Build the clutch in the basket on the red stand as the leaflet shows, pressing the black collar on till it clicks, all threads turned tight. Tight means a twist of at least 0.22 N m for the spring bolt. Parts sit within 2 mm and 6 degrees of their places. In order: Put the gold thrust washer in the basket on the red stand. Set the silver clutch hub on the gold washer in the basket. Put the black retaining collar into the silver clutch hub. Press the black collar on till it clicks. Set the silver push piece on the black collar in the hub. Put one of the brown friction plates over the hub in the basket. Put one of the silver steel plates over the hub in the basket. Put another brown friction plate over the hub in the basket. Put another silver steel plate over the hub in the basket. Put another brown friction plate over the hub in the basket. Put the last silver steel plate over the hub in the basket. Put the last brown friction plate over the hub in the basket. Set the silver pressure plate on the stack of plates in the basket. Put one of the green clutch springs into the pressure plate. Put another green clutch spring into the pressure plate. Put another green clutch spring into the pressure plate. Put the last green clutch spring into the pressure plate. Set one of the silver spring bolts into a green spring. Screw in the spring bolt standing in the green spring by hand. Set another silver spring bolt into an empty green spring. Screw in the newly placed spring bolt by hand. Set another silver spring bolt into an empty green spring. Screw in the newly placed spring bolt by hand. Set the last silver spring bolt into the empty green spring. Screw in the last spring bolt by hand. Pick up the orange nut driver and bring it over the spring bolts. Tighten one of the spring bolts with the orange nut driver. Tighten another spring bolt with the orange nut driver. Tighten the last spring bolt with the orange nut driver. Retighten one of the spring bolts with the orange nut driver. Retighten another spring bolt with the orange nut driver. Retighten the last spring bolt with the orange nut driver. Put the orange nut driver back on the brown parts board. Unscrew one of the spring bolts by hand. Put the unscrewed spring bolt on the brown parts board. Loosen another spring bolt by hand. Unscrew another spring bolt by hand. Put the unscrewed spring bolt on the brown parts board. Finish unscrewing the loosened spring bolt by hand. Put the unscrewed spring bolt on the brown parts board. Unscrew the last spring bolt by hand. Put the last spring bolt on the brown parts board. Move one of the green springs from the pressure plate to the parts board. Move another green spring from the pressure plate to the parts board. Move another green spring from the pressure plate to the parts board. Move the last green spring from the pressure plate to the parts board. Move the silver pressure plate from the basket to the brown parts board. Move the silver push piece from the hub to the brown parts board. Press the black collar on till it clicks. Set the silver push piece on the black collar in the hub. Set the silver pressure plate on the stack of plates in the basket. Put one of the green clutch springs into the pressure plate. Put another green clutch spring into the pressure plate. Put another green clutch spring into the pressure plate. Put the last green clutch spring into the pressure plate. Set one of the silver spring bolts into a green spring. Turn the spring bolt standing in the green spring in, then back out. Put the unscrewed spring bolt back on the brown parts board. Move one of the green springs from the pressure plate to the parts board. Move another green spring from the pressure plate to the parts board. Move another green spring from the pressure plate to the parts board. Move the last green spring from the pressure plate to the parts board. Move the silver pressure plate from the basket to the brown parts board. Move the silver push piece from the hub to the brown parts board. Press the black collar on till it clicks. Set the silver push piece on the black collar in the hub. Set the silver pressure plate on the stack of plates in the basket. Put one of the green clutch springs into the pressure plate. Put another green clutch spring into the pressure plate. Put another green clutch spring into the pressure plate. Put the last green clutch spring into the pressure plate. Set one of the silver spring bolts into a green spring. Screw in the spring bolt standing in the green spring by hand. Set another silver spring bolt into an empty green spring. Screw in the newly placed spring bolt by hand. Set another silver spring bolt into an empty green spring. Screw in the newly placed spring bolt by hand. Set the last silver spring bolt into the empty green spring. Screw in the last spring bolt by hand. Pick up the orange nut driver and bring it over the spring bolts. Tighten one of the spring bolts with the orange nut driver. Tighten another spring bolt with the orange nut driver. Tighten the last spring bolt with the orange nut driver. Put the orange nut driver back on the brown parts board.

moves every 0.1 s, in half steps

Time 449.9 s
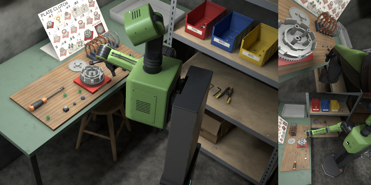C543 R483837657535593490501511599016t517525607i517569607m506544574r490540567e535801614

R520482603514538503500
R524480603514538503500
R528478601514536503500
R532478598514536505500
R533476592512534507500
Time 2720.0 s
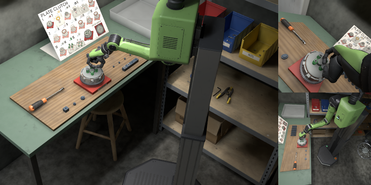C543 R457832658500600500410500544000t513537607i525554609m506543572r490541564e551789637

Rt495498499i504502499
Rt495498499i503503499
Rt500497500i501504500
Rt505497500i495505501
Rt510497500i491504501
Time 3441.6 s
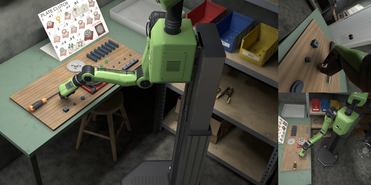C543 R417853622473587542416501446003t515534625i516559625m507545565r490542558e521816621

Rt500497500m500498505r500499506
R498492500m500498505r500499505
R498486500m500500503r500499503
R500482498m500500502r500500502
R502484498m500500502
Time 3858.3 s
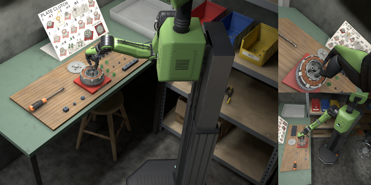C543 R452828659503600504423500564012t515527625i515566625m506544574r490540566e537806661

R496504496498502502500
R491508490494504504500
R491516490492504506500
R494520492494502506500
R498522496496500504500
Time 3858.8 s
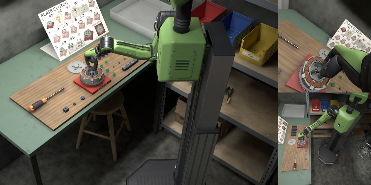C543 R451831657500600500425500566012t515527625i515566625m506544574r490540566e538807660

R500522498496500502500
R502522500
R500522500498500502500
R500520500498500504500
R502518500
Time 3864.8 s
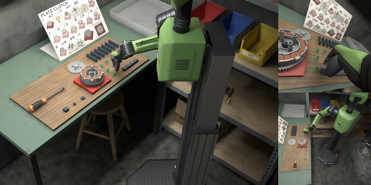C543 R482844673496600498458500591005t515532625i516560625m506544567r490541560e564791679

R496506496500490500500
R496506496500488500500
R496508496500488500500
R494508494500488500500
R494506494500488500500
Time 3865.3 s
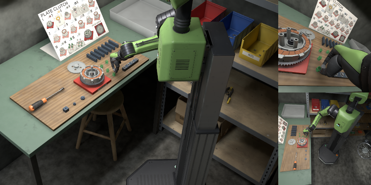C543 R481846672496600497449500586005t515532625i516560625m506544567r490541560e565791679

R496506494500488500500
R498506498500490500500
R498506498500492500500
R500504500500494500500
R500506498500496500500
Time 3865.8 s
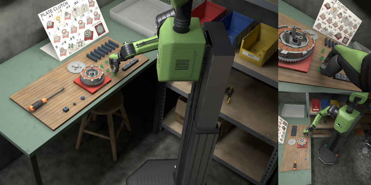C543 R480847672496600497443500582005t515532625i516560625m506544567r490541560e566790679

R500506500500496500500
R500506500500496500500
R500504500500494500500
R500504500
R500504500500496500500
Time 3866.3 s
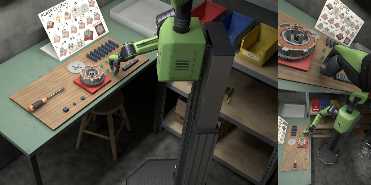C543 R480849672497600497440500580005t515532625i516560625m506544567r490541560e567790679

R500506498500496500500
R500506498500494500500
R500506500
R500504500500496502500
R500504500500496500500
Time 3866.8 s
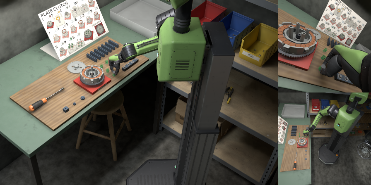C543 R480850672496600497437500577005t515532625i516560625m506544567r490541560e567789679

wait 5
Rt500503499i500497499
Rt500499500i500499500
Rt500498500i500502500
Rt500497500i500503500
Rt500496500i500504500
Rt500496500i499504500m500500502r500500502
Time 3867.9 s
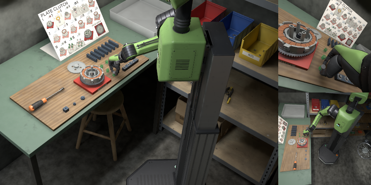C543 R480850672497600497436500577010t515528625i516563625m506544567r490541560e567789679

Ri499503500m500499503r500499504
Rt500499500m500500505r500499505
Ri500501500m500500505
Ri500501500m500500502r500500502
Rm500500502r500500501
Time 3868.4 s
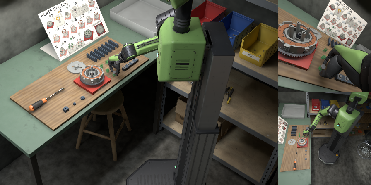C543 R480850672497600497436500577014t515526625i515567625m506543573r490540565e567789679

Rr500500501
R500498500500502500500
R500492500500506500500m500500501
R500488498500508500500
R500486498500512500500
R500486500500512500500
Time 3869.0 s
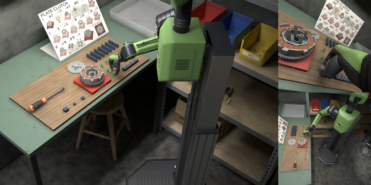C543 R480848671497600497442500581014t515526625i515568625m507543574r490540566e567790679

R500486500500510500500
R500490500500508500500
hold
hold
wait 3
R498486498502496500500t500506500i500495500
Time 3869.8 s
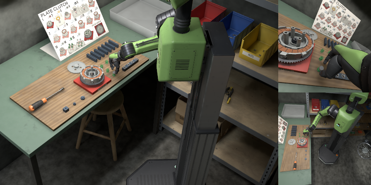C543 R480847671496600497445500584014t515526625i515568625m507543574r490540566e566790679

R490472495506492500500
R467456486508486498500t500506500i500495500
R443448475510482495500t500503499i500497499
R422442466510478495500t501510497i502490497m500500498r500500499
R414444463508476494500t500503499i500497499m499500500r499500500
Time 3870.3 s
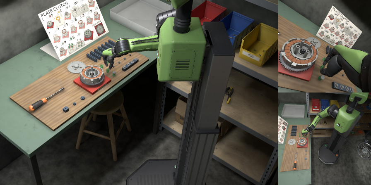C543 R470836667499600504435496576002t515534624i516560624m507543574r490540566e556796675

R414456461504476494500t501509498i501492498m500500498r500500498
R420472460500476494500t501513495i502488495m500500497r500500497
R440486467498482494500t502516494i503485494
R461496478498488496500t499491503i498508503m500500502r500500502
R481502489t499490503i498508503m500500502
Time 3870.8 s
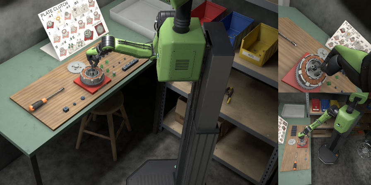C543 R453829659503600504423500563000t516542622i517553623m506543571r490540563e538806661

Rm500500502r500500503
Rm500500502
hold
hold
R496504496500498500500
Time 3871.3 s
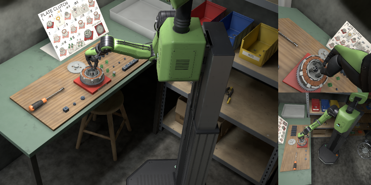C543 R452829658503600504422500563004t515533624i516560625m506543575r490540566e537806660

R494510494500494500500
R494516492500492500500
R494518492500490500500
R496526496500492500500t502500500
R498534500500494500500
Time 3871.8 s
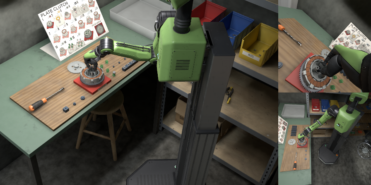C543 R450834657503600504418500557004t515533624i516560625m506543575r490540566e538808658

R500524500500496500500
R502516498500496500500
R500510498
R500510500500498500500
R500512500500498500500
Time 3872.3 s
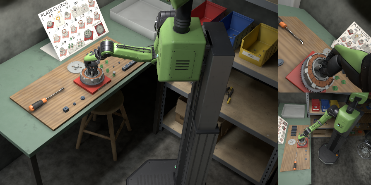C543 R451838657503600504416500555004t515533624i516560625m506543575r490540566e540808658

R500512500
R500506500500498500500
hold
hold
Ri500501500
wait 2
R500504500
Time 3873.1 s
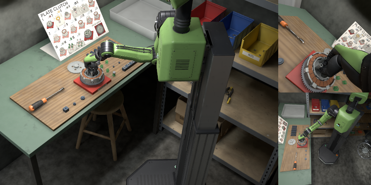C543 R451839657503600504416500554004t515533624i516561625m506543575r490540566e540808658

R500506500500498500500t500503500i500497500
Rt500504500i500501500
R500504500t501504499i501496499m500500499
Rt501506498i501494498m500500498r500500498
Rt501507498i501493498m500500497r500500497
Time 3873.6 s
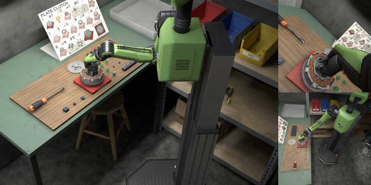C543 R451839657503600505415500553002t515535624i516559625m506543573r490540565e541808658

Ri501493498m500500497
Rt501508498i501493498m500500497r500501498
Rt501509498i501492498m500500497r500501498
Rt501510497i501492498r500501498
R498504500500500500500t501511496i501491497m500500498r500500498
Rt502513496i502490497m500500498r500500498
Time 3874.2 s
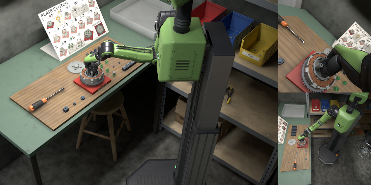C543 R450839657503600504415500553000t514535624i516557624m507544569r490541561e541808658

Rt502514496i502489496
Rt502515495i502488495m500500498r500501498
R500506500t502516495i502486495
R500508500t503517494m500501498
R500510502t503518493i503485494r500500499
R500514502500498500500t503519493i503483493m500501498
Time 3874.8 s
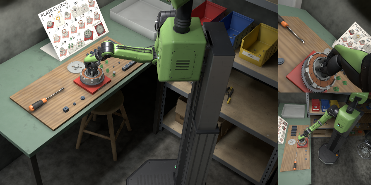C543 R450839657502600504415500553000t514536624i516557625m507545566r490542558e541808658

R500516502t503520492i503482492r500501498
Rt504521492i503481492m500500498
hold
R500516502
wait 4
R500518502
R500520502
